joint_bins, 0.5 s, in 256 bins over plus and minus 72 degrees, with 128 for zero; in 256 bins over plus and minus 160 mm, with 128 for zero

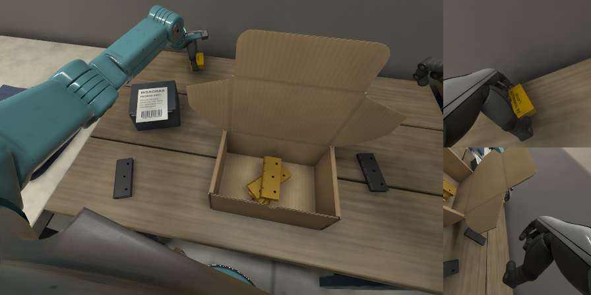R joints 65 56 -39 116 77 -63 -21, 539 -201 221, 42 4 -91, 41 89 22, 34, tips 15 13 109, 15 81 111, 7 44 74. L joints 66 28 -38 47 35 -54 39, 720 359 12, 11 -22 -97, -89 -45 0, 43, tips 15 -9 115, 15 -89 117, 6 -44 74. Torso joints 265. Base. Head 23 57. Camera 149 27 486, 50 21 -84, 39 -92 0

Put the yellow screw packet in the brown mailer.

128 128 128 128 128 128 128 90 128 128 128 128 128 128 128 128 128 128 128 128 128 128 128 128 76 128 124 130 129 136 126 128 128 123 128 128 128 128 128 128
